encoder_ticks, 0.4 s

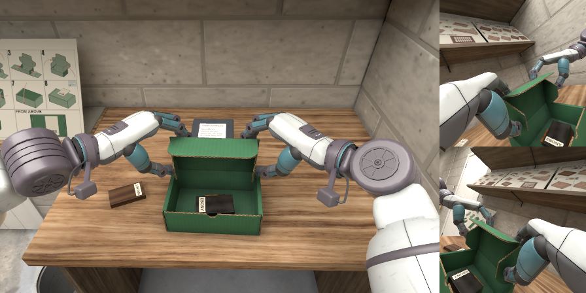R joints 26 31 -15 100 84 -49 -34, 686 -123 974, 22 58 -78, 62 54 57, 47, tips 22 25 153, 30 92 154, 6 92 154. L joints 26 37 -36 117 17 -34 38, 647 44 973, 43 -44 -79, -78 26 -57, 49, tips 21 -24 153, 30 -94 155, 6 -91 155. Torso joints 554. Base. Camera 236 -166 1379, 73 20 -65, 25 -97 -1
2349,2398,1876,3190,3000,1496,1659,47,22,25,153,30,92,154,6,92,154,2342,2471,1641,3384,2240,1666,2481,49,21,-24,153,30,-94,155,6,-91,155,554,0,0,2048

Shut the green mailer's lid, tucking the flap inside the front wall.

2274,2380,1908,3227,3023,1576,1495,45,23,25,153,30,91,154,6,92,154,2253,2419,1676,3399,2062,1721,2443,38,22,-29,152,30,-87,154,6,-88,154,554,0,0,2048
